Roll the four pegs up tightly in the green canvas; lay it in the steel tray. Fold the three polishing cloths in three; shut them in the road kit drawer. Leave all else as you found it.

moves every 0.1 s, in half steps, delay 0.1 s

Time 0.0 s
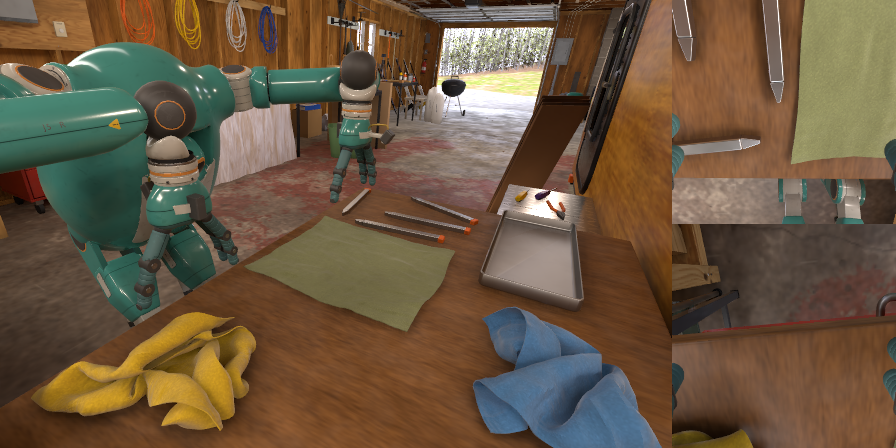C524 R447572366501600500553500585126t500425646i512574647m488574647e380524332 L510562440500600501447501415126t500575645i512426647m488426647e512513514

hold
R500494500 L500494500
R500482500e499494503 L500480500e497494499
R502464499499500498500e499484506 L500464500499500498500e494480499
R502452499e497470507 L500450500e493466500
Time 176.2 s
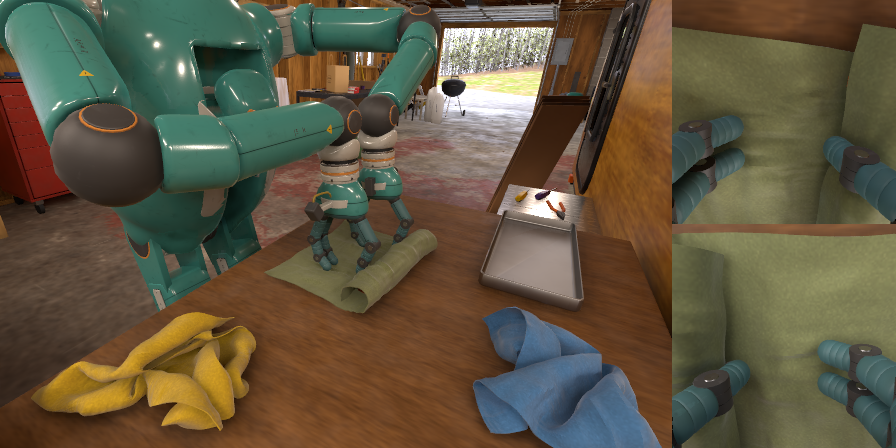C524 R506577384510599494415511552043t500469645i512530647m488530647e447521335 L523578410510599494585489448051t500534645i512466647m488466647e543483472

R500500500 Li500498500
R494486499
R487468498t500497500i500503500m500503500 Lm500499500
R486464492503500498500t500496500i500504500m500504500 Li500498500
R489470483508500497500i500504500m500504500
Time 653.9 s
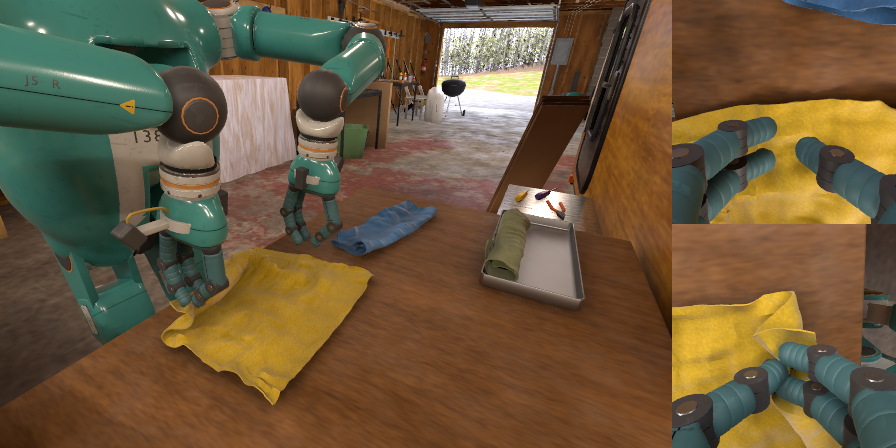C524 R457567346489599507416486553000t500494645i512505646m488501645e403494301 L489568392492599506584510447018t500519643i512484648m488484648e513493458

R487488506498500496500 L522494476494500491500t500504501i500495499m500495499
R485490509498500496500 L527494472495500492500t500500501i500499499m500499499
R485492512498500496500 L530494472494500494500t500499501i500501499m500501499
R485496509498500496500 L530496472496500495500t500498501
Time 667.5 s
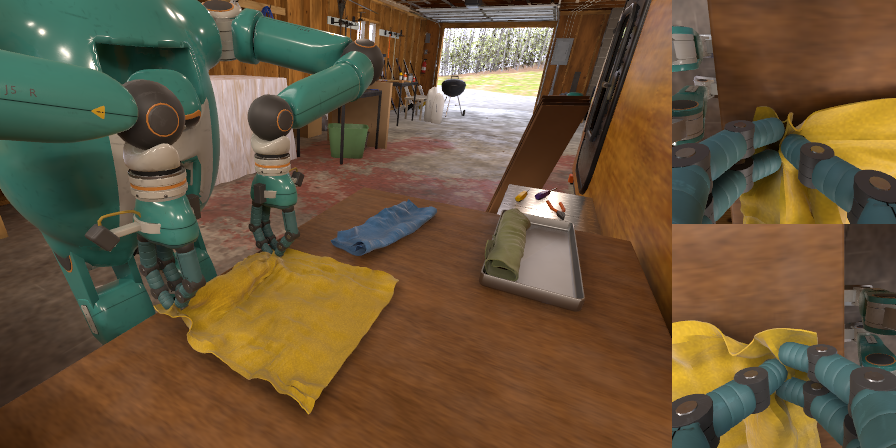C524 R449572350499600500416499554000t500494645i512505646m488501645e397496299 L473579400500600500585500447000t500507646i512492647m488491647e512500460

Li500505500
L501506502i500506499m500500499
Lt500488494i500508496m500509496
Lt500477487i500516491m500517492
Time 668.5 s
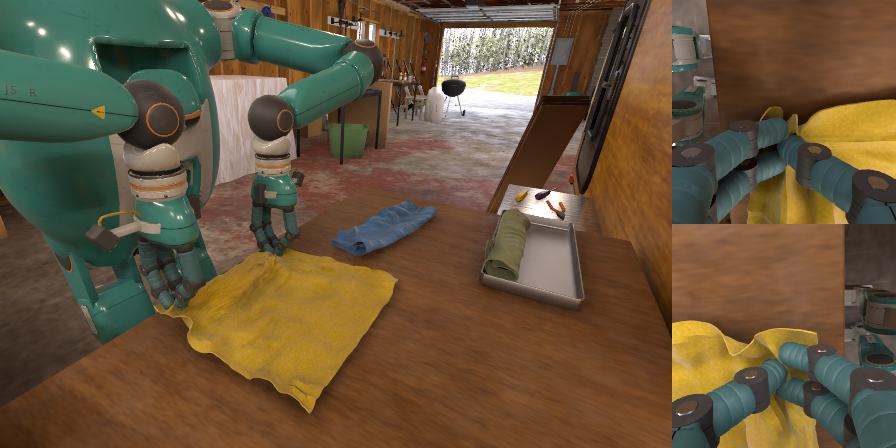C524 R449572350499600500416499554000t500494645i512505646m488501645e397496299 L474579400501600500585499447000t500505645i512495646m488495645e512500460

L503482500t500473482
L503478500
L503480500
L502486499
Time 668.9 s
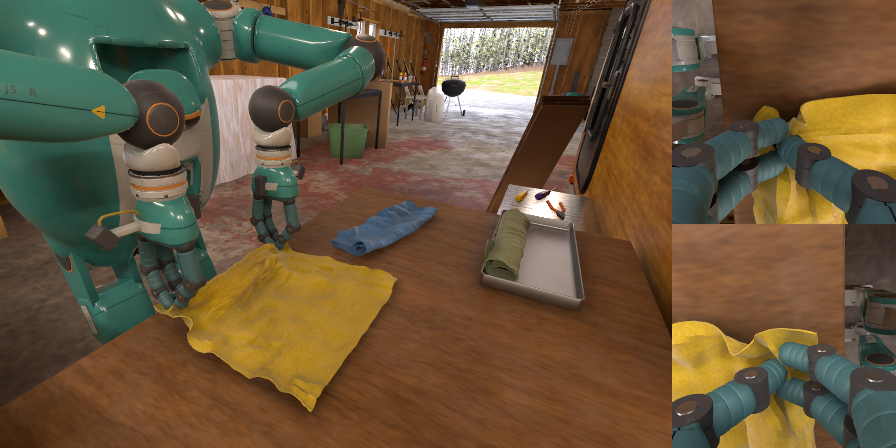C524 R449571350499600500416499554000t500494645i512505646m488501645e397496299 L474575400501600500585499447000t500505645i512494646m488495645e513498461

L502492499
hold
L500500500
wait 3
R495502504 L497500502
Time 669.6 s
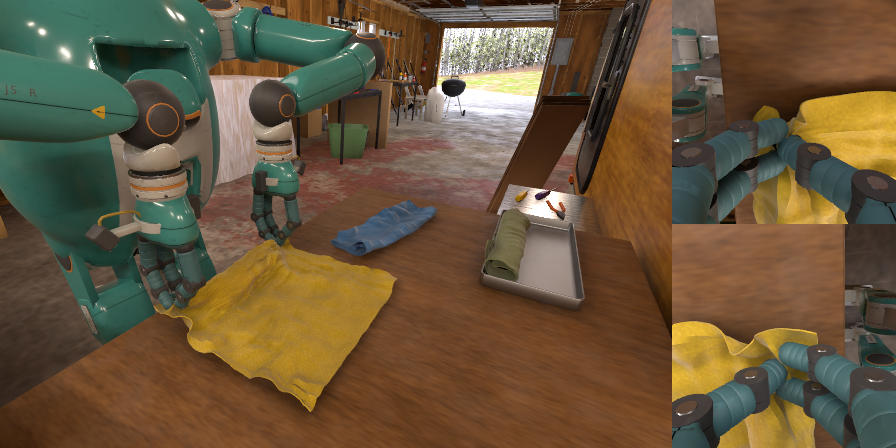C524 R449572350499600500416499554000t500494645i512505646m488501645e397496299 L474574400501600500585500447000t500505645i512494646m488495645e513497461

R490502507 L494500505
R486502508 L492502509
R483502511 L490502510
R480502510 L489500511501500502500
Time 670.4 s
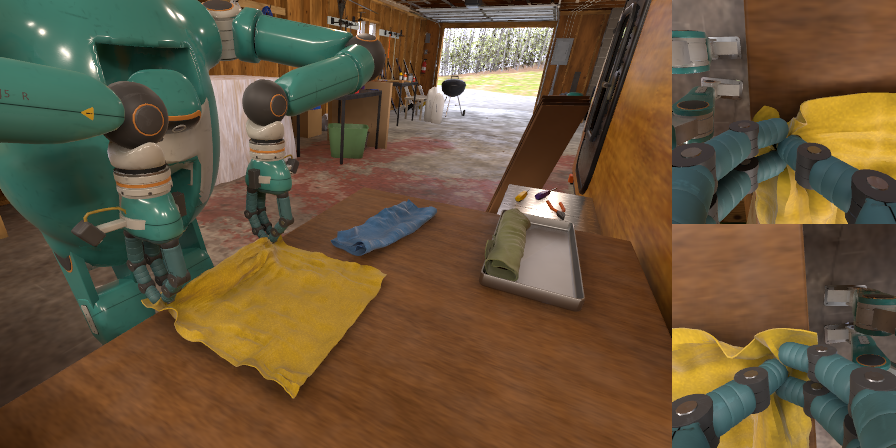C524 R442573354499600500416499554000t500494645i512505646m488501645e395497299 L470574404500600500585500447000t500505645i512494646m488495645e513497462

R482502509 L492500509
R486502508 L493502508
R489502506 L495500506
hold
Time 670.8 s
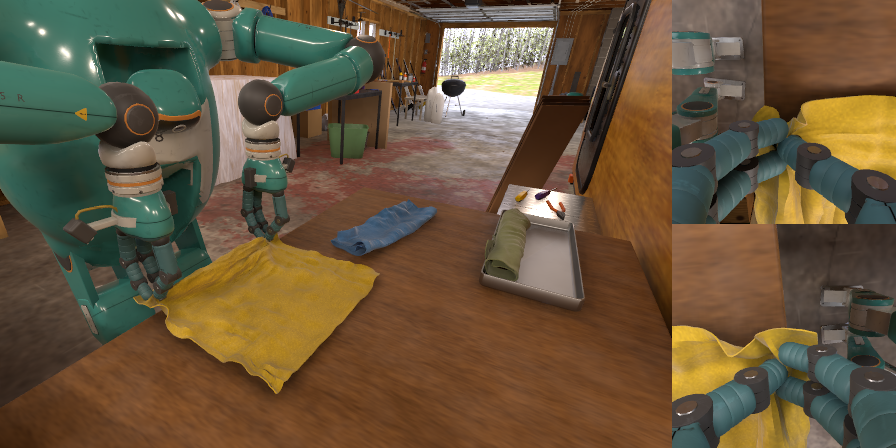C524 R439573356500600500416499554000t500494645i512505646m488501645e394498299 L468574406500600501585500447000t500505645i512494646m488495645e513498462

L498500501
hold
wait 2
R508492497501500502500 L506492495
R515482493 L513482490500500503500
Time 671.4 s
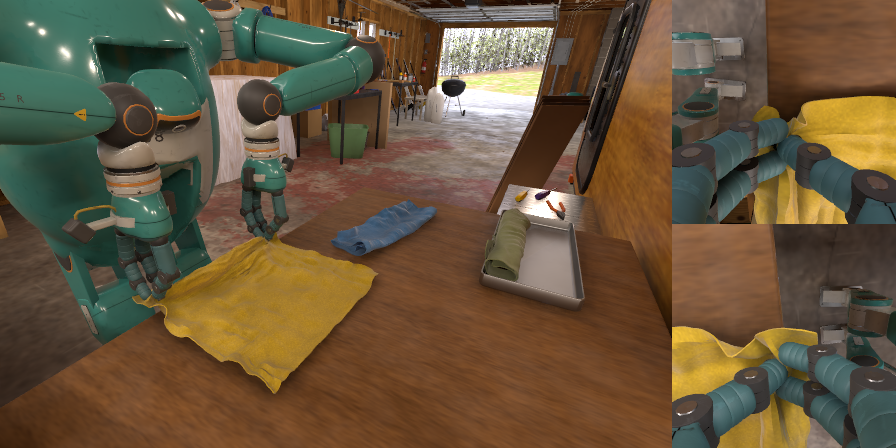C524 R439573356499600500416499554000t500494645i512505646m488501645e394498299 L468574406500600501585500447000t500505645i512494646m488495645e513498462

R520476490502500503500 L519476488501500504500
R524472489502500503500 L520474487504500505500
R524472489502500503500 L520472487
R523474487502500503500 L520472487502500503500
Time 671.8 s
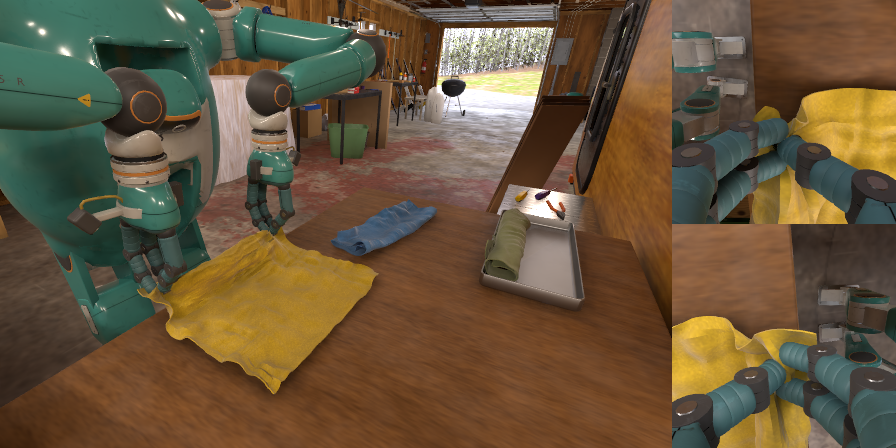C524 R443568354497600502416497554000t500494645i512505646m488501645e395495299 L471569404497600502585503447000t500505645i512494646m488495645e513495463

R522474486502500503500 L519472488504500505500
R520472487501500504500 L519472488
R521476489502500506500 L520476487502500503500e502478499
R525482486504500505500 L520482487502500506500
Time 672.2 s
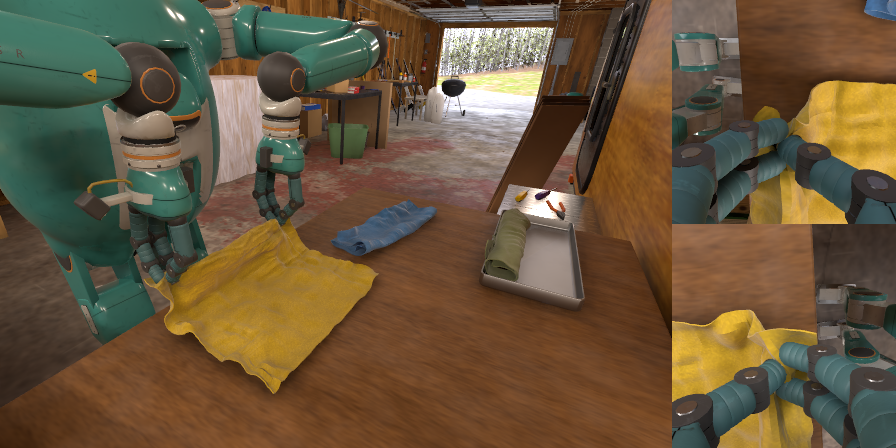C524 R447562352494600503416494554000t500494645i512505646m488501645e397491299 L476563401495600504584506447000t500505645i512494646m488495645e514491463

R528492484504500505500 L523492487502500506500
R529500482505500506500 L526498485505500506500
R529504482503500508500 L526502485505500506500
R525506483502500506500 L522506486504502505500
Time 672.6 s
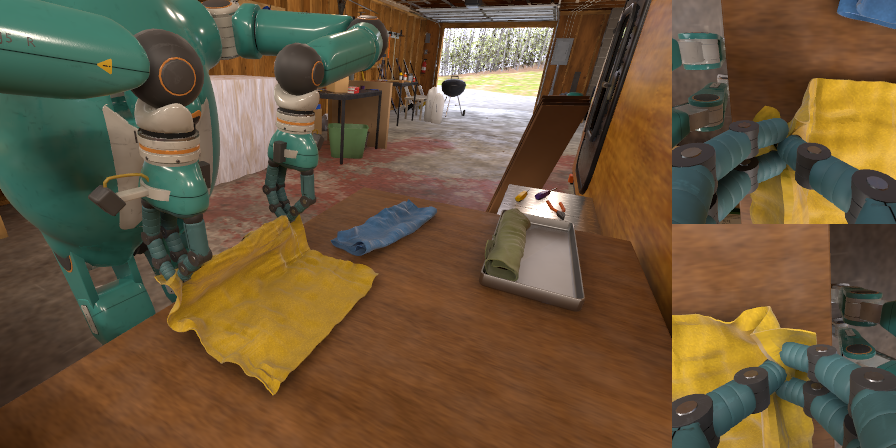C524 R453560348490599506416488553000t500494645i512505646m488501645e400490300 L481561398490599506584511447000t500505645i512495646m488495645e514489462

R519516488504500505500 L517516489504500505500
R514524492504500505500 L514524492504500505500
R510534493 L511534494
R506538495501500502500 L508538497501500502500
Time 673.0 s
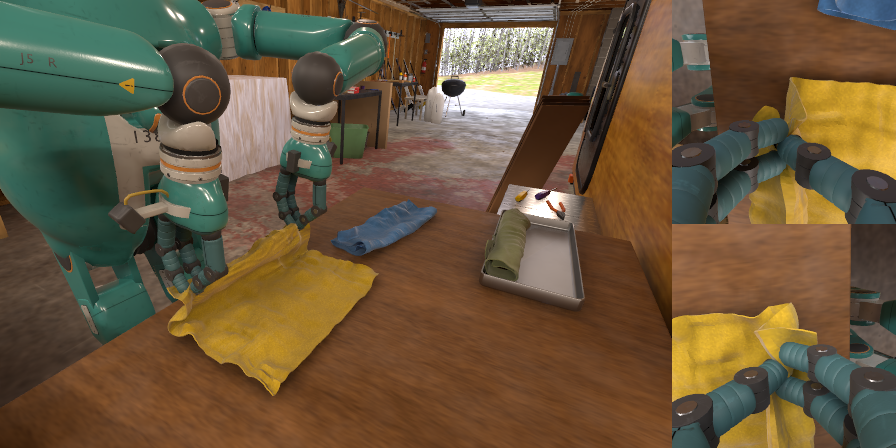C524 R457563346486599509417483553000t500494645i512505646m488501645e403493301 L485564395486599509583516447000t500505645i512495646m488495645e513492460

R503540500 L503540500
R500538500 L498538501
R497534502 L497534502
R495528504 L498528501
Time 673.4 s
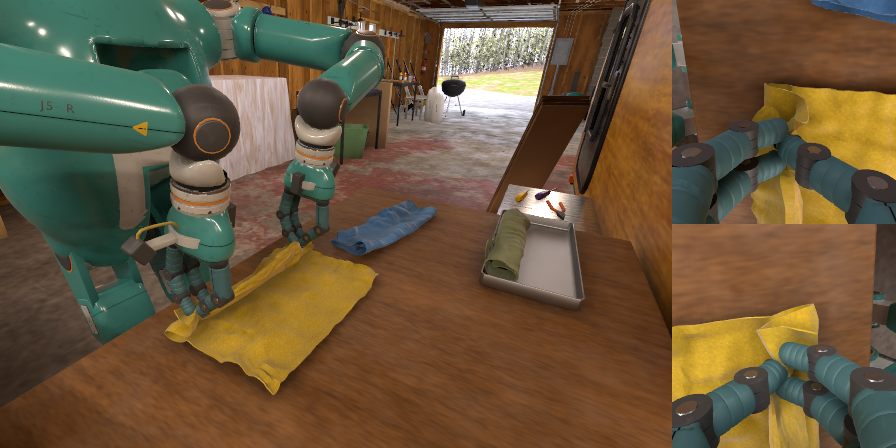C524 R458571345485598510417482553000t500494645i512505646m488501645e404498302 L485572395485598510583518447000t500505645i512495646m488495645e512497459

R497516502e503502500 L498516501
hold
hold
hold
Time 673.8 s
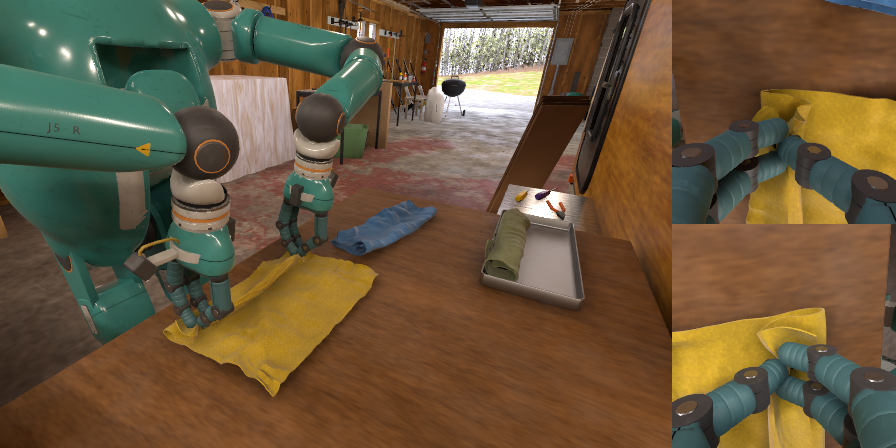C524 R458575346485598510417482553000t500494645i512505646m488501645e405499303 L485576396485598510583517447000t500505645i512495646m488495645e512499459

Rt500527483i500478488 Li500521489m500519490
Rt500519489i500485492m500489494 Lt500482488i500514492m500512493
Rt500503497i500500498m500504499 Lt500499497i500500498m500499499
Rt500491500i500510500m500514501 Lt500511500i500491500m500490501
Rt500488501i500511500m500516502 Lt500513501i500489501m500488502
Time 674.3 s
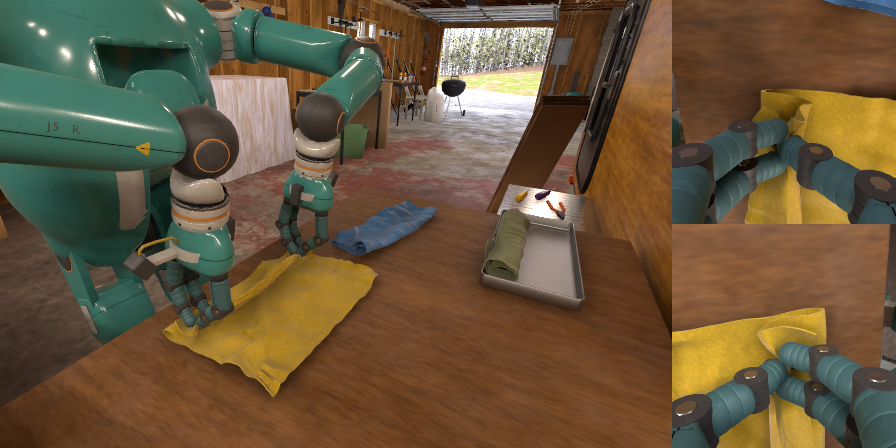C524 R458575346485598510417482553000t500493644i512506646m488503644e405499303 L485576395486598509583517447000t500506644i512494645m488494645e512499459

Rt500488501i500511501m500514502 Lt500513502i500489502m500490502
Rt500495501i500505501m500506501 Lt500505501i500495501m500496501
Rm500501500 Li500499500
Rt500501500 Lt500499500
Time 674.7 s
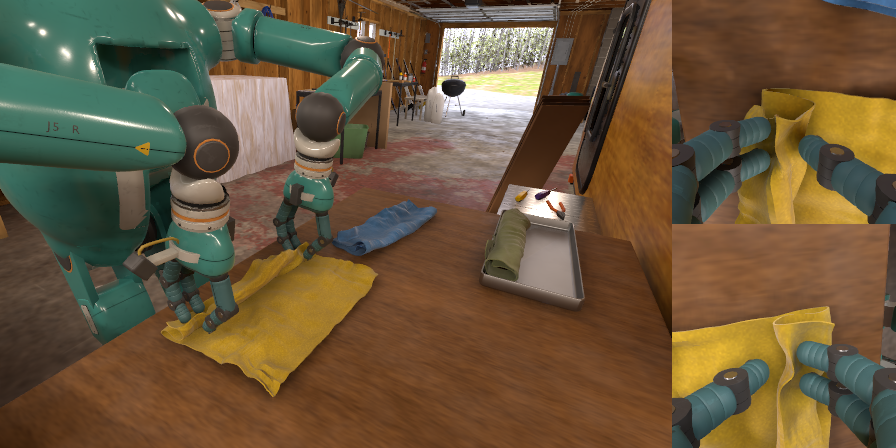C524 R458575346485598510417482553018t500482646i512517647m488517646e405499303 L485576396486598510583517447017t500518645i512484647m488484647e512499459

hold
Rm500499500
R500498500 L500498500
hold
R502498499 L500498500
R502496499t500496500i500503500m500504500 L500496500t500504500i500496500m500496500
R500490500 L500490500
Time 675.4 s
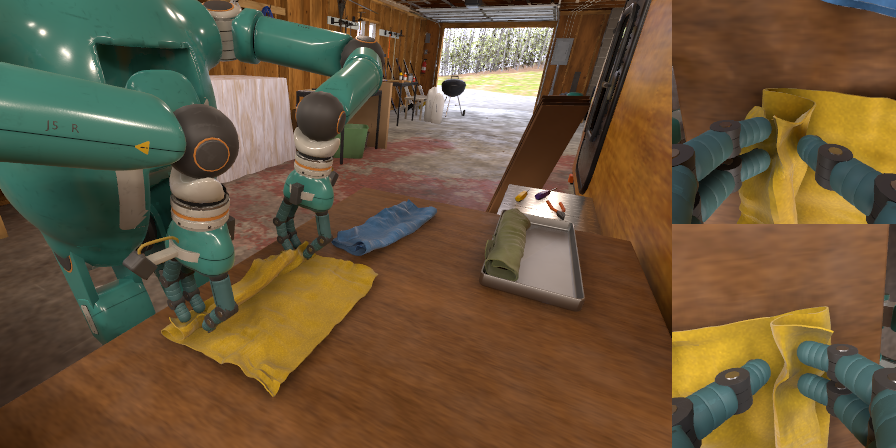C524 R458575346485598510417482553017t500482645i512517647m488516646e405499302 L485576396486598510583517447017t500517645i512484647m488484647e512499459

R500486500499500498500t500497500 L500486500499500498500
R500480500496500495500 L500480500498500497500
R502476499496500495500t500499500i500502500m500501500 L502476499496500495500t500501500i500499500m500499500
R502472499496500495500m500501500 L502472499496500495500i500499500
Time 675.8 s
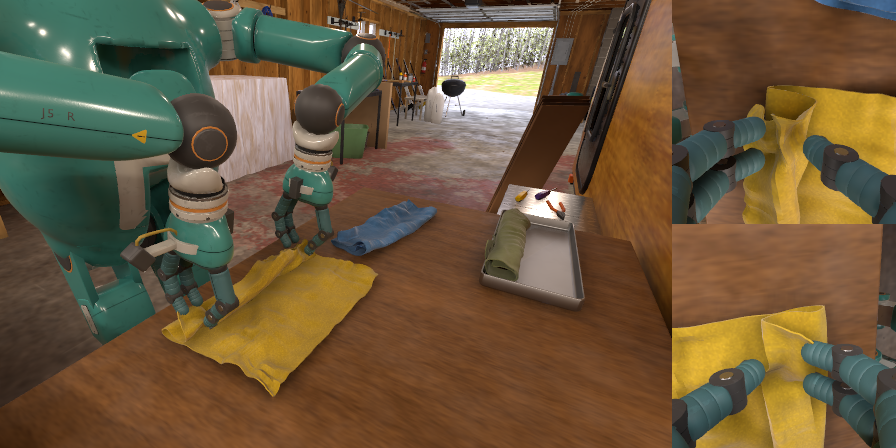C524 R458572346486599509417484553024t500479645i512519647m488520646e404497302 L485573395487599509583516447024t500521645i512480647m488480647e513497460

R502472499496500495500 L502472499496500495500
R502470499 L502470499498500497500
R503470498498500497500 L503470500498500497500
R503474498498500497500 L503474498498500497500
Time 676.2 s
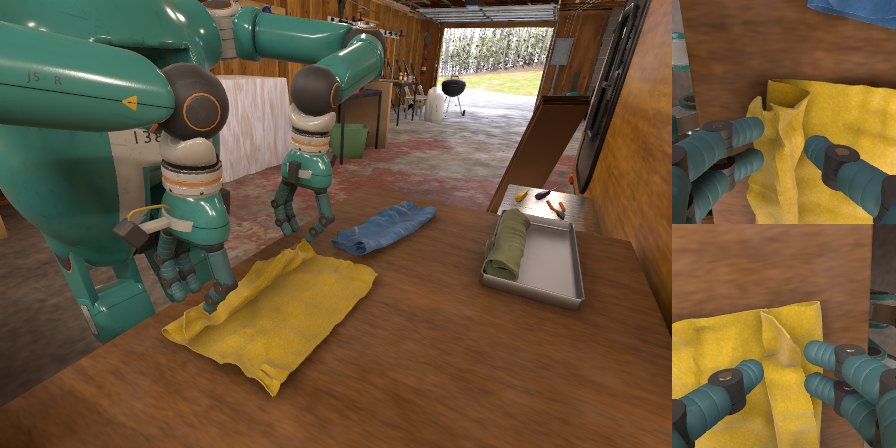C524 R458567345490599506416488553026t500478645i512521647m488521646e403494301 L485568395490599506584512447025t500522645i512479647m488479647e513493461

R502480499498500497500 L502480499499500496500
hold
L500496500500500500500
R501500502 L500500500
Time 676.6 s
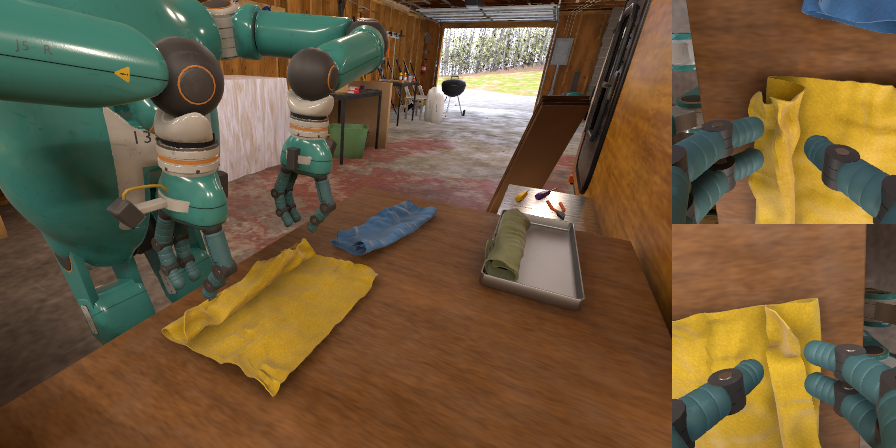C524 R459561345492600504416491554026t500478645i512521647m488521646e402491301 L486562395493600505584509447025t500522645i512479647m488479647e514490461

hold
hold
hold
R500502507497500492500t500496500i500504500m500504500 L495502496495500494500t500504500i500496500m500496500
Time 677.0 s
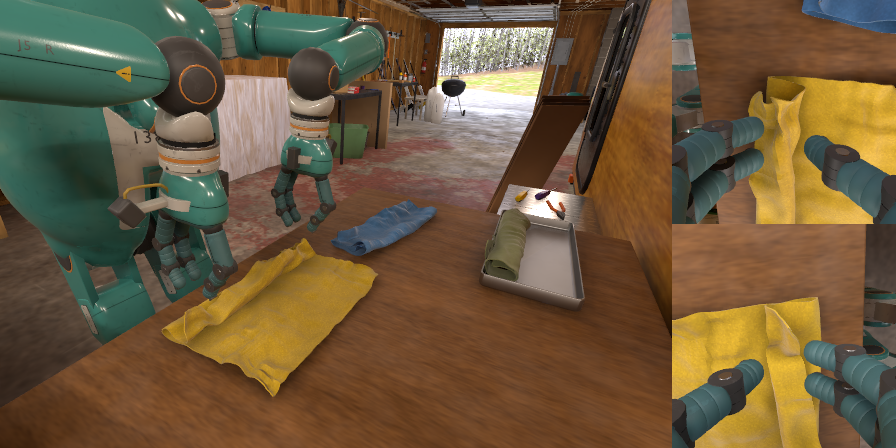C524 R459561345492600505416491554026t500478645i512521647m488521646e403491301 L486562395492600505584509447025t500522645i512479647m488479647e514490461

R502506519492500486500 L489506496492500486500
R499510526488500481500 L484510495488500481500
R500514530486500478500 L481512495486500478500
R502516532486500478500 L481514495485500477500t500501500e496498485
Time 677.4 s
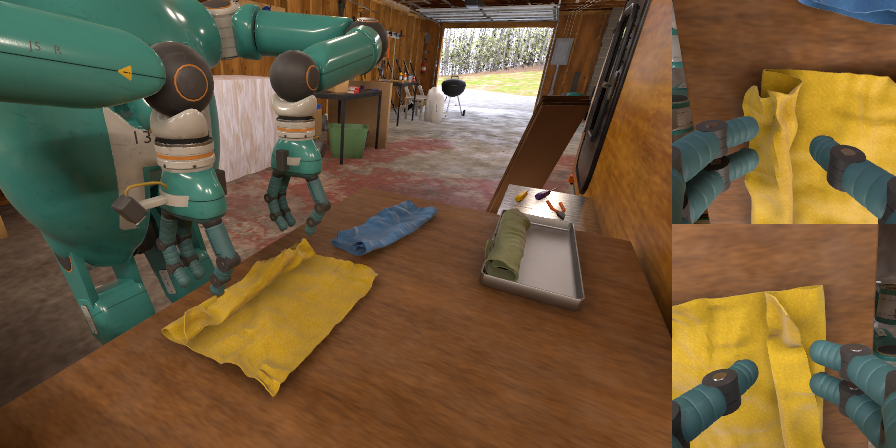C524 R459563349503600498416504554033t500474645i512524647m488524647e403492301 L484564394503600498584496447033t500525646i512476647m488476647e514490461

R503518530486500478500 L482516493486500478500
R501520524488500481500 L485518494489500483500
R501522517492500486500 L489520496493500488500
R502522509 L495522496495500494500
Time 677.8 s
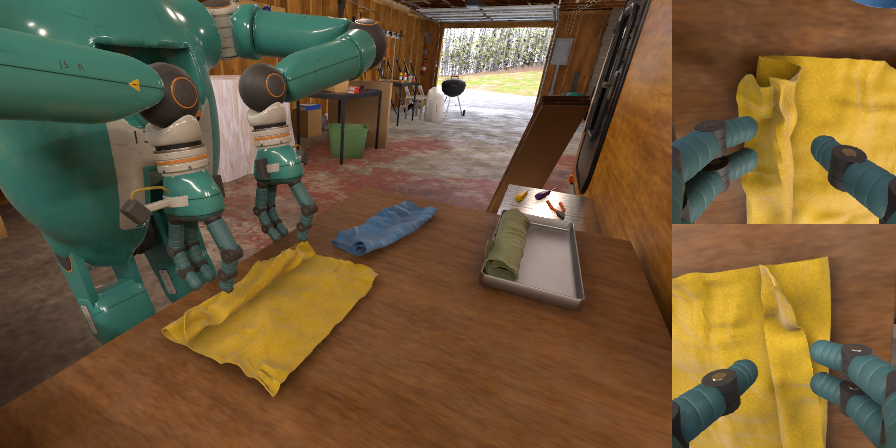C524 R460566354517598489417520553034t500474645i512525647m488525647e406496303 L481567392517598489583480447034t500526646i512475647m488476647e513491457

R504524502 L500524497
R508528497 L506526498
R511528494 L509526496
R511518491 L510518493
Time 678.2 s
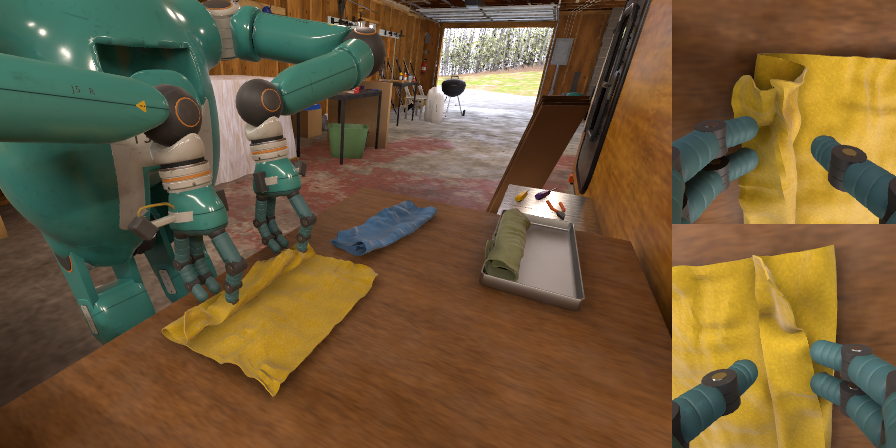C524 R461573355519597487418523552034t500474645i512525647m488525647e407500304 L481573392520597487582476448034t500526646i512475647m488476647e512495456

R514508489 L512508493
R519502488 L517502489
R520500487 L520500487
R522500486 L523500485
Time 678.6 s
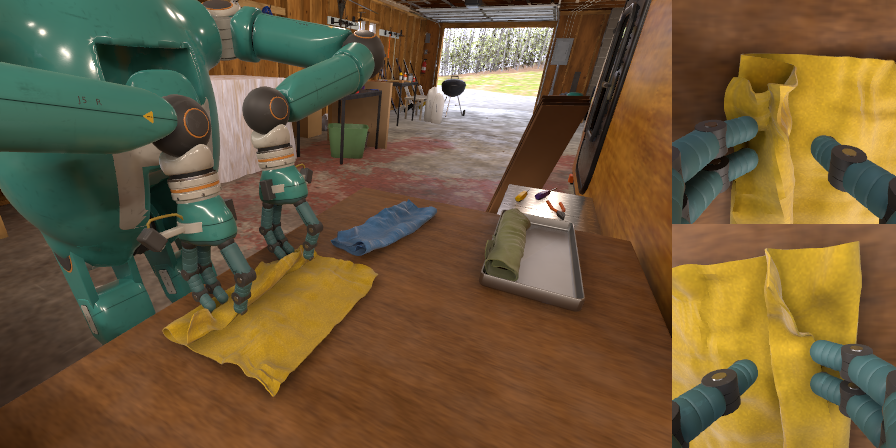C524 R464574353519597487418523552034t500474645i512525647m488525647e407501304 L484575390520597487582477448034t500526646i512475647m488476647e512496456

R522500486 L528500484
R523498485 L528500484
R525498486 L527500482
R525500486 L525500483
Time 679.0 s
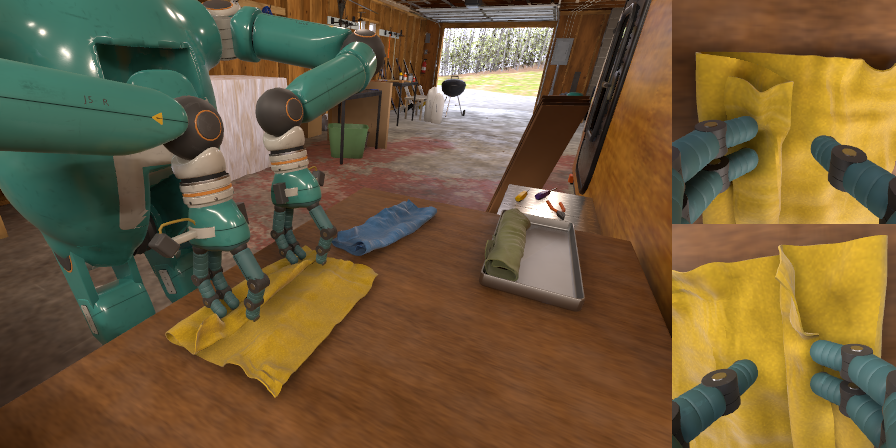C524 R470574349519597487418523552034t500474645i512525647m488525647e408500304 L490575386520597487582477448034t500526646i512475647m488476647e512496456

R523502485 L525500483e498492494
R523502485 L528500484e498492491
R525502483 L529500482
R523504485 L527504482
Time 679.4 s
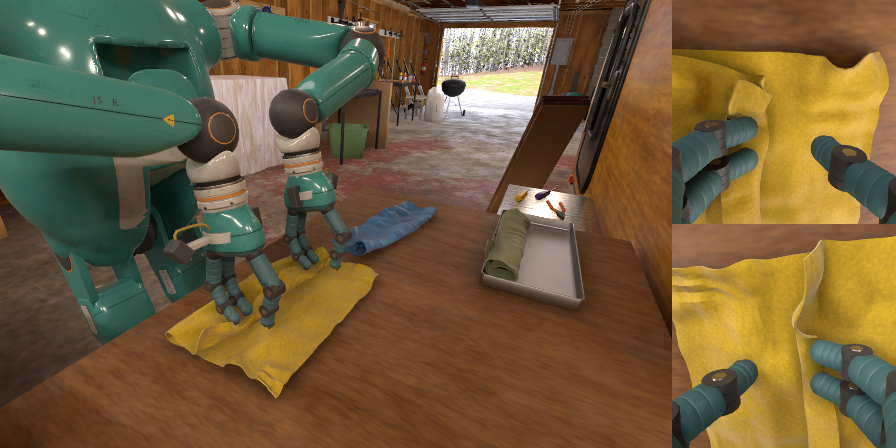C524 R475574347519597487418523552034t500474645i512525647m488525647e409499305 L495575383520597487582476448034t500526646i512475647m488476647e512495455

R522500486 L525500483499500498500
R517500489 L519502488
R512502493 L514502492
R506502495 L506500495
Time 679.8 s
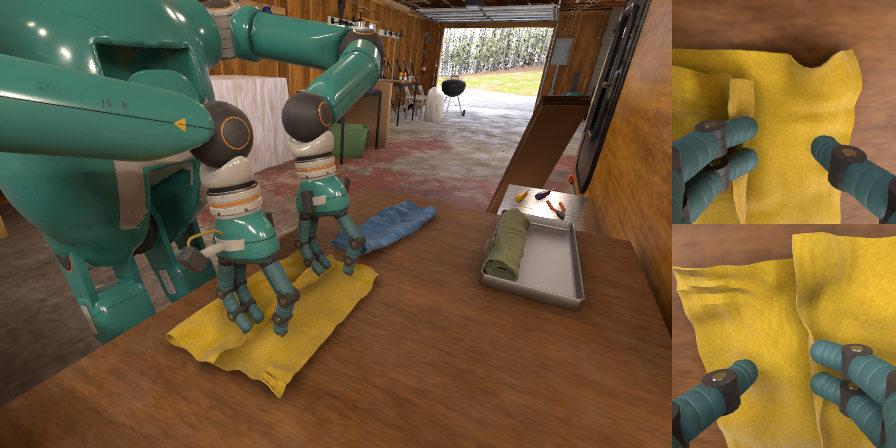C524 R480575343519597487418523552034t500474645i512525647m488525647e411500306 L501575379520597487582476448034t500526646i512475647m488476647e511495454

L503500498
R500500500
hold
hold
R508496497 L508494497
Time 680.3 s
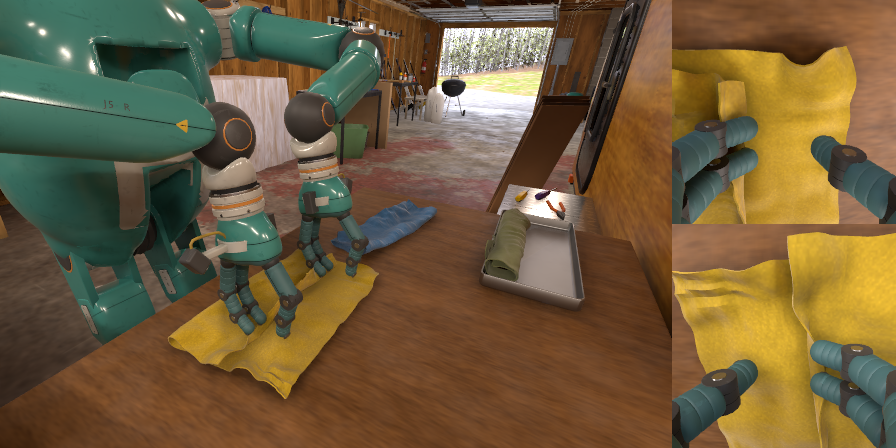C524 R480575343519597487418523552034t500474645i512525647m488525647e411500306 L501575379520597487582476448034t500526646i512475647m488476647e511495453

R514490492 L516488491
R517480489 L517478489
R513472490e504478499 L513474490
R508472494e502476499 L508472494
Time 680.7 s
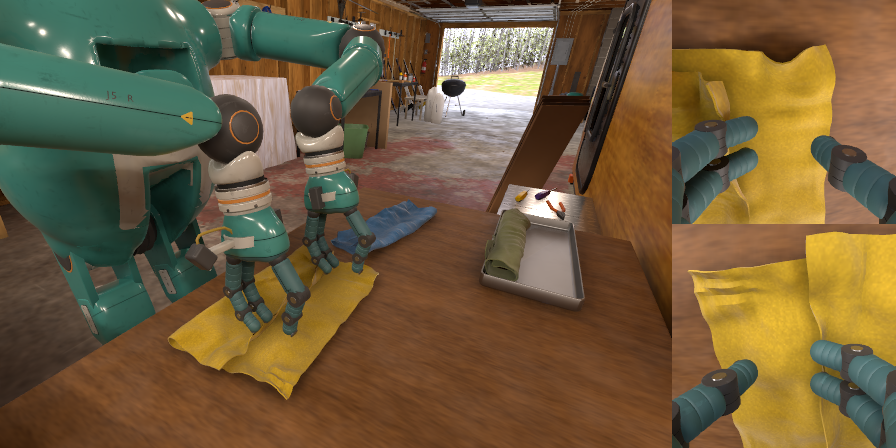C524 R483572341519597487418523552034t500474645i512525647m488525647e412499306 L504572377520597487582476448034t500526646i512475647m488476647e511494453

R500478500 L500476500
R489482506 L489484509
R477486510 L477490515
R470490513 L471490518
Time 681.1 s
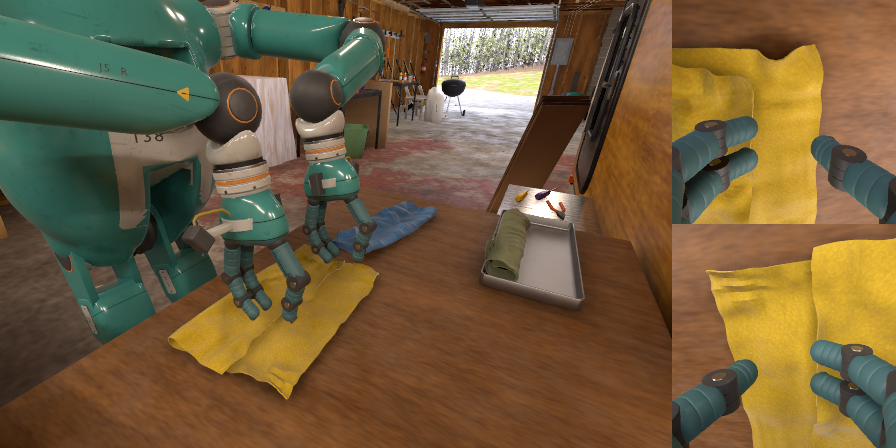C524 R482567342519597487418523552034t500474645i512525647m488525647e412495306 L503568378520597487582476448034t500526646i512475647m488476647e511491454

R465494517 L467492520
R465498517 L469498522
R467502516 L470504520
R468508517500500500500 L469508519
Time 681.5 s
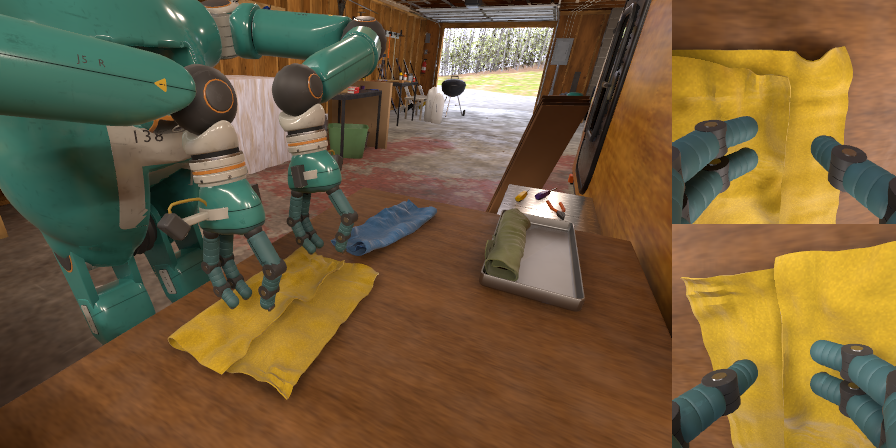C524 R475566345520597487418523552034t500474645i512525647m488525647e409494304 L497566381520597487582476448034t500526646i512475647m488476647e512490456

R468510517 L471510518
R473508513 L477510515e500500500
R477506510 L481508512
R488504507 L489504506
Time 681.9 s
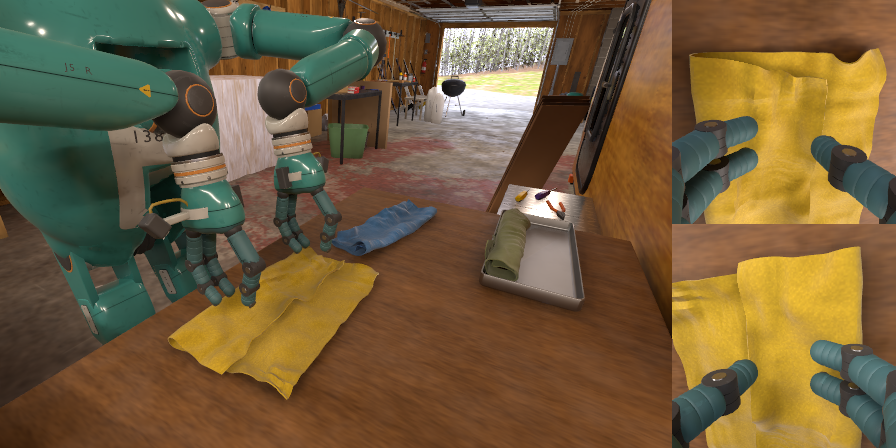C524 R469568348520597487418524552034t500474645i512525647m488525647e406495303 L491568385520597487582476448034t500526646i512475647m488476647e512491456

hold
hold
hold
R502504499 L505504496
R503510498 L509510496
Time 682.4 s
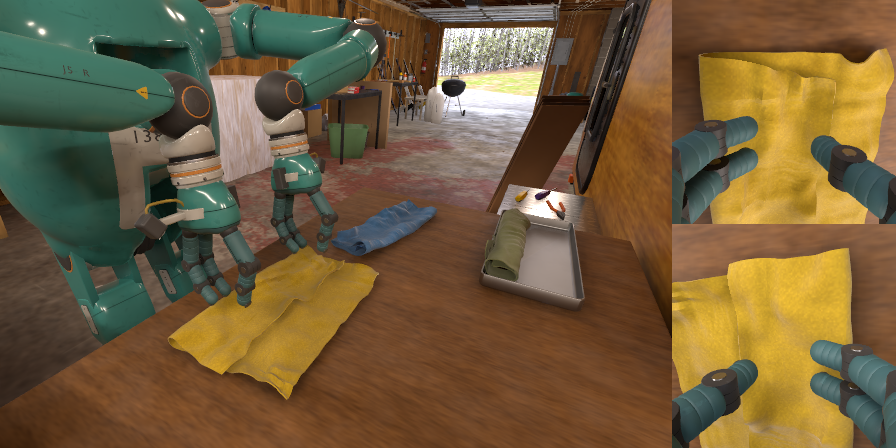C524 R467568349520597487418523552034t500474645i512525647m488525647e406495303 L490569386520597487582476448034t500526646i512475647m488476647e512491456

R503514498 L511516494
R503516498 L508518494
R502518499 L505520496
R500518500 L502520499
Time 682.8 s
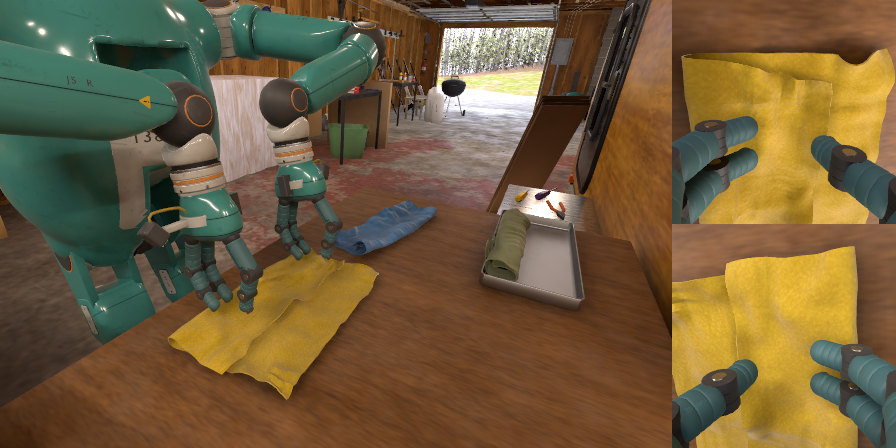C524 R468571349520597487418523552034t500474645i512525647m488525647e406497303 L492572385520597487582476448034t500526646i512475647m488476647e512493456

R500514500 L500516500
R498510501 L498510501
L495504504
R497500502 L490500507
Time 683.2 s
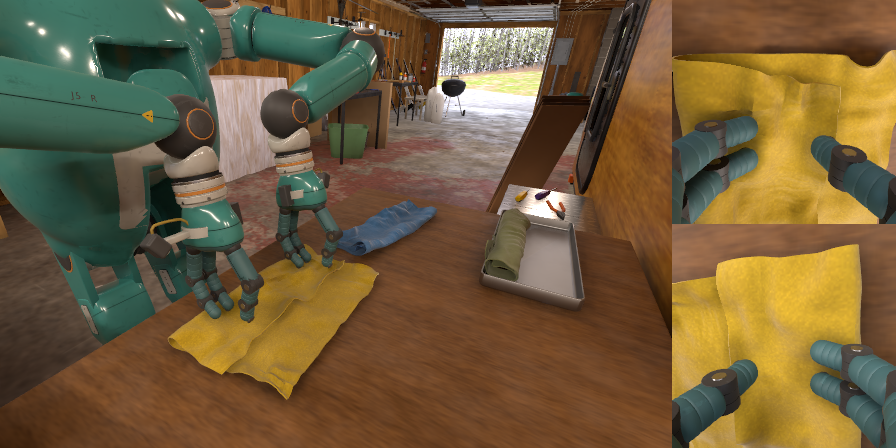C524 R468574349520597487418523552034t500474645i512525647m488525647e406499303 L492575385520597487582476448034t500526646i512475647m488476647e512495456

R494498505 L486500511
R492500506 L483500513
R492500506 L483500513
R491500504 L480498513
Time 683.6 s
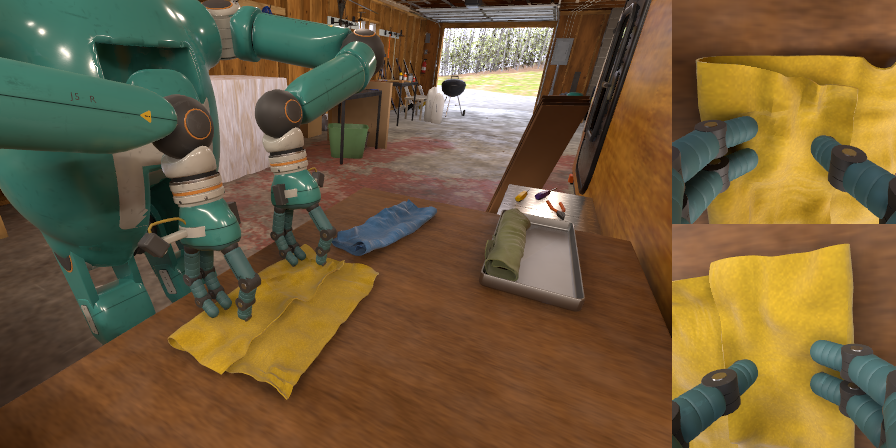C524 R466574350520597487418523552034t500474645i512525647m488525647e406499303 L489575387520597487582476448034t500526646i512475647m488476647e512496456

R491500504 L480498513
R492500506 L481500515
R494500505 L484500512
R495500504 L489500509
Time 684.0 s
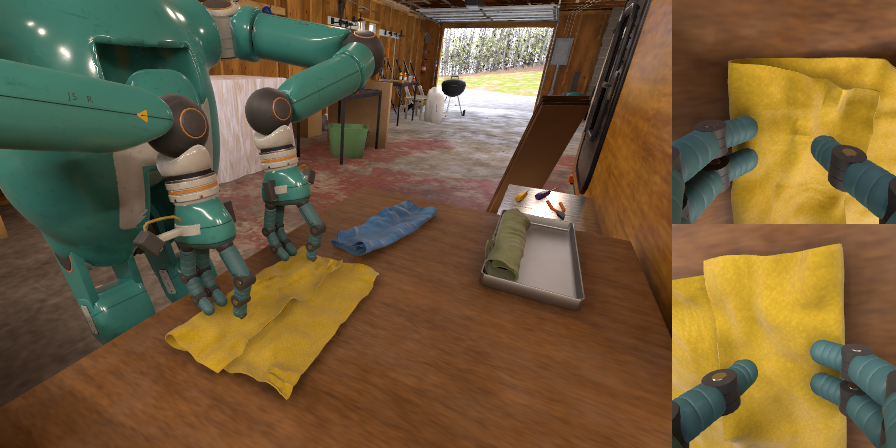C524 R465574351520597487418524552034t500474645i512525647m488525647e406499303 L484575390520597487582476448034t500526646i512475647m488476647e512496457

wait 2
L500500500
hold
R500498500t500496500i500504500m500504500 Lt500504500i500496500m500496500
R502492499501500502500t500492500i500508500m500508500 L502494499501500502500t500508500i500492500m500491500
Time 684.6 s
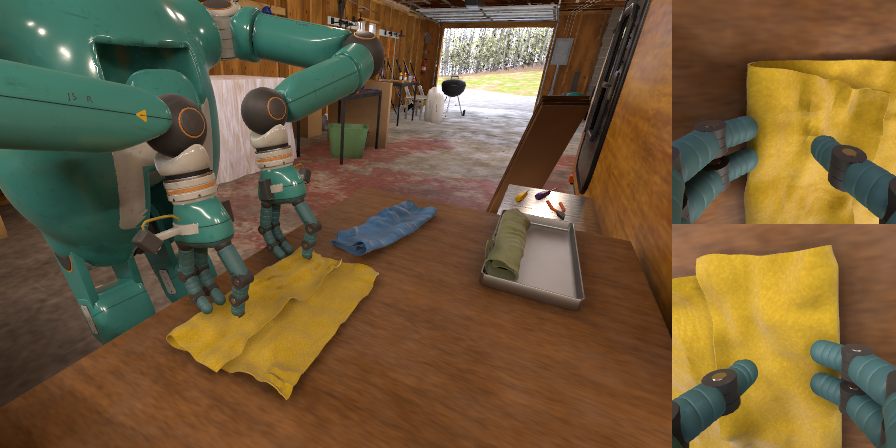C524 R464574351520597487418523552034t500474645i512525647m488525647e406499303 L483575391520597487582476448034t500526646i512475647m488476647e512497457

R505486496502500503500 L505486496502500503500
R507482492502500503500t500495500m500505500 L509480496504500505500e503478500
R508480491504500505500 L512478496504500505500
R511482491505500506500 L511482494504500505500
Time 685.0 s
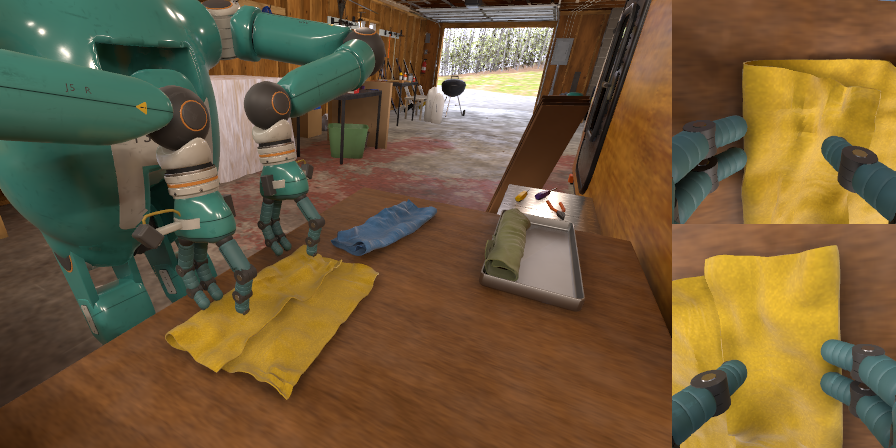C524 R465571350518598488418521552048t500467646i512532647m488532647e406497303 L484572391518598489583479448049t500534646i512468647m488467647e512494457

R512488493505500506500t500496500i500504500m500504500 L511488494503500508500t500504500i500496500m500497500
R511494491502500506500t500488500i500512500m500512500 L514492492503500508500t500512500i500488500m500488500
R511498491503500508500t500483500i500517500m500517500 L517496492505500506500t500517500i500483500m500483500
R513500490505500506500 L518500491505500506500
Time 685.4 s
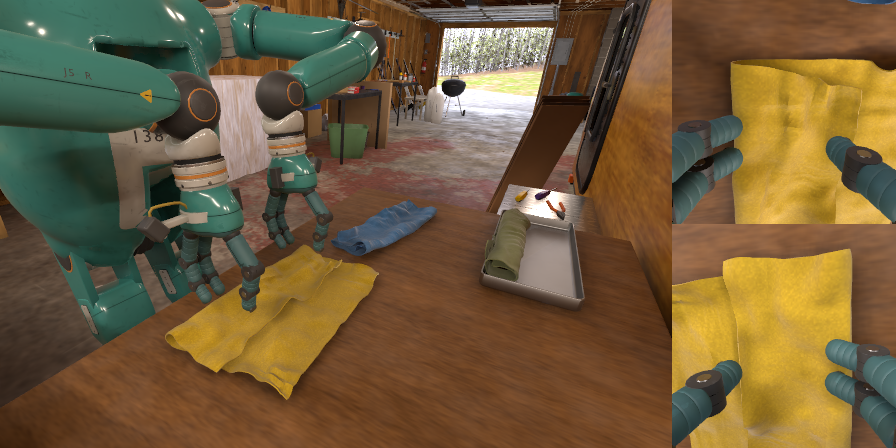C524 R467569349513599491417516553058t500462646i512537647m488537647e406495303 L486569389513599491583484447058t500538646i512463647m488463647e512492458

R514500489505500506500i500508499 L521502489503500508500
R514502489504500509500 L523502487504500509500
R514502489504500509500 L523502487506500508500
R516502488506500508500 L523502487506500508500
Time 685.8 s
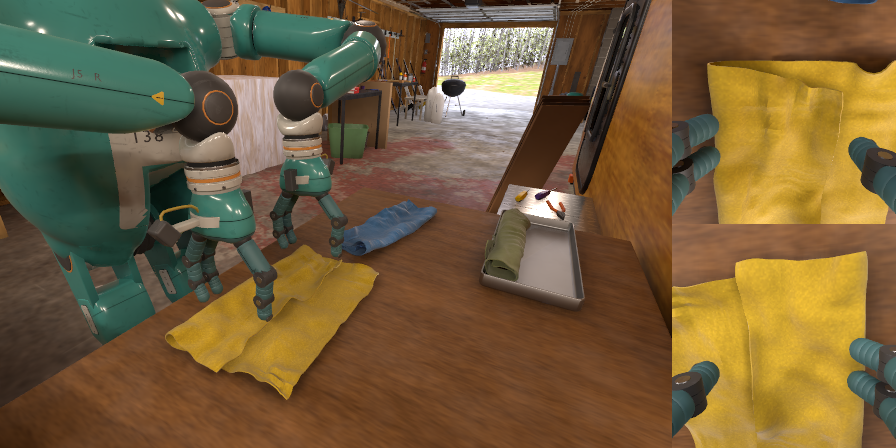C524 R470569346507600495416509554084t500449646i512550647m488550647e408495304 L491570387507600495584491447084t500551646i512450647m488450647e512492457

R516502488506500508500 L521502489503500508500
R514502489505500506500 L521502489503500508500
R513502490504500505500 L520502490505500506500
R511502491502500506500 L517502489505500506500
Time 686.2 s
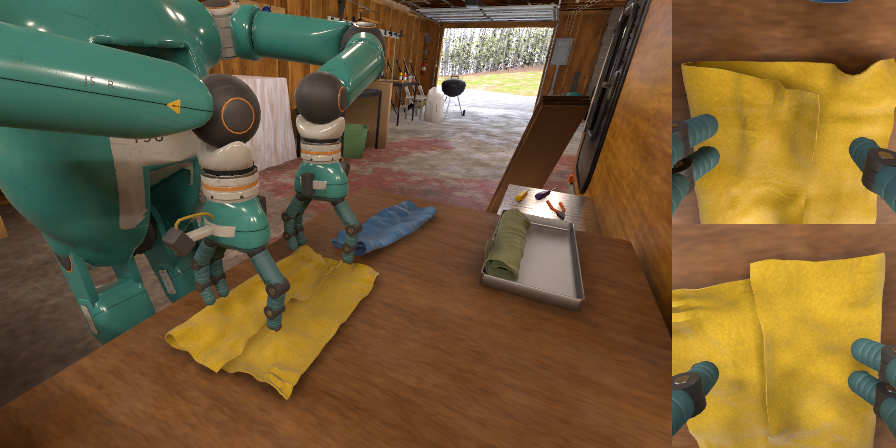C524 R472569344502600499416502554085t500449646i512551646m488550647e410496305 L495570385502600498585497447085t500551646i512450647m488450647e512493455

R510504493502500506500 L514504492504500505500
R506504495502500503500 L511504494
R505504496501500502500 L508504497501500502500
R503508498 L503508498
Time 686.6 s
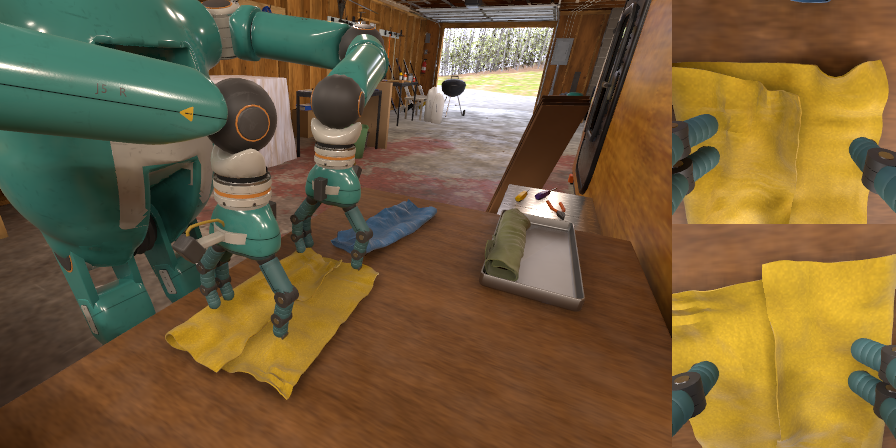C524 R475570343498600501416497554085t500449646i512551646m488550647e412496306 L498571383498600501585503447085t500551646i512450647m488450647e511494453

R500514500 L500516500
R498522501 L500522500
R500524500 L500524500
R500522500 L500522500
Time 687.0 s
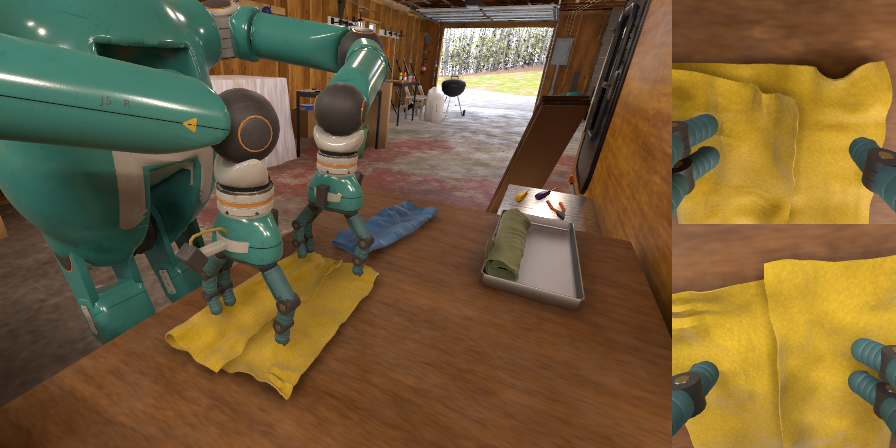C524 R475573342497600501416497554085t500449646i512551646m488550647e412498307 L499574383497600502585503447085t500551646i512450647m488450647e511496453

R500518500 L500518500
hold
hold
R500500500 L500500500
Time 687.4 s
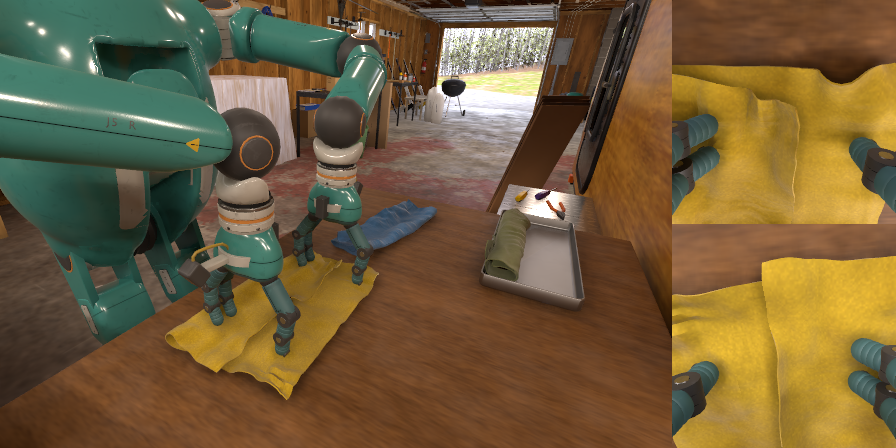C524 R475576342497600501416497554085t500449646i512551646m488550647e413500307 L499577383497600502584503447085t500551646i512450647m488450647e510498452

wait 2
R500502500
R498504501 L500502500
R498504501 L500504500
R500504500 L500504500
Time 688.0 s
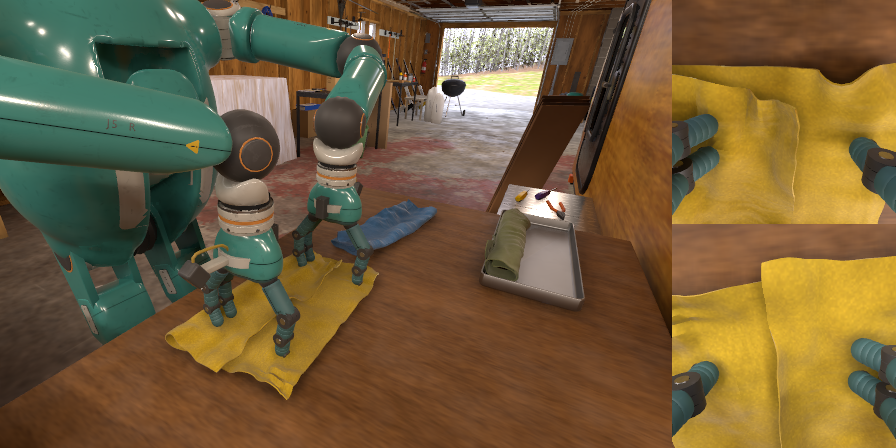C524 R475577342497600501416497554085t500449646i512551646m488550647e413500307 L499578382497600502584503447085t500551646i512450647m488450647e510498452

R500504500 L500504500
R500504500
R500504500 L500502500
L500502500
